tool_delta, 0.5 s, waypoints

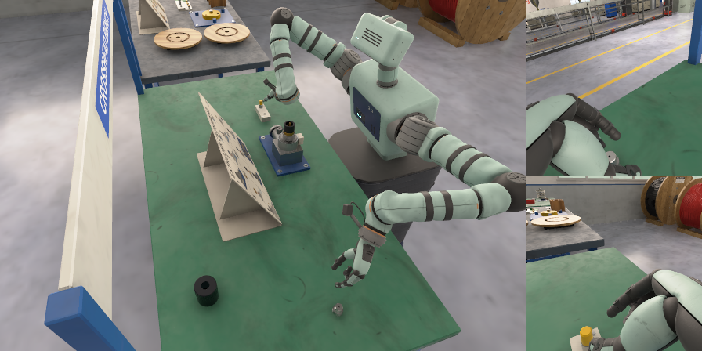R 26 764 1217, -63 71 32, 46 0 89, 16, tips 12 19 104, 13 60 106, 5 36 62. L 191 747 391, -57 82 -1, -3 0 100, 20, tips 13 -16 104, 13 -62 105, 5 -37 63. Base. Camera 849, 1 71 70, 100 -1 0

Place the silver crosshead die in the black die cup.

R500500500500500500501t499500500i500500500m500500500 L445451516501500499501t500500500i500500500m500500500 B500500500
